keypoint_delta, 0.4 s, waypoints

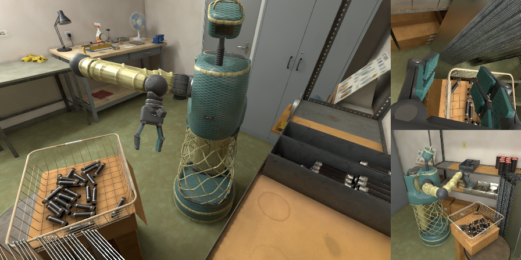R -151 478 553, -8 79 -61, -93 -28 -24, 66. Base. Camera 1587, 3 58 81, 100 -6 0

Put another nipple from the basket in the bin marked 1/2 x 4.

R381555524470504494467499523 B500500500
